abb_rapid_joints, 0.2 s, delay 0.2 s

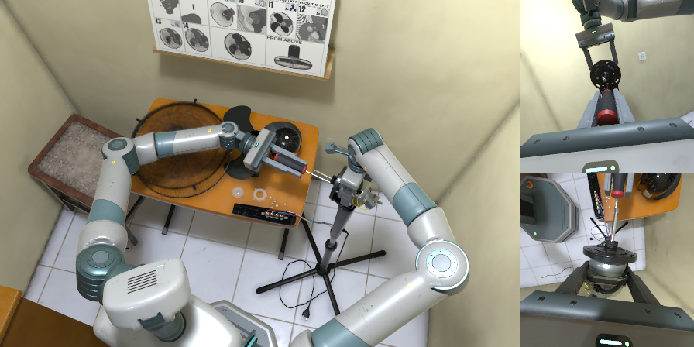R joints 113 32 -110 93 -72 83 -32, 640 -181 984, 0 -2 -100, 100 -2 0, 81. L joints 63 38 -76 89 -15 40 76, 640 -13 956, 1 -100 2, -99 -2 -12, 30. Torso joints 627. Base. Camera 37 -262 2259, 36 24 -90, 50 -87 -3
T_ROB_R: MoveAbsJ [113.0,31.9,-109.8,93.2,-71.6,82.9,-32.3], vmax, fine, tool0;
T_ROB_R: g_MoveTo 81.5;
T_ROB_L: MoveAbsJ [62.6,38.1,-75.7,89.5,-15.1,40.2,76.1], vmax, fine, tool0;
T_ROB_L: g_MoveTo 29.9;
Set_torso [627.0];
Set_base [0.0,0.0,0.0];

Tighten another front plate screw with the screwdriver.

T_ROB_R: MoveAbsJ [113.0,31.9,-109.8,93.3,-71.7,82.8,-32.3], vmax, fine, tool0;
T_ROB_R: g_MoveTo 71.5;
T_ROB_L: MoveAbsJ [53.5,34.9,-60.7,89.7,-33.3,43.7,27.6], vmax, fine, tool0;
T_ROB_L: g_MoveTo 20.1;
Set_base [0.0,0.1,0.0];
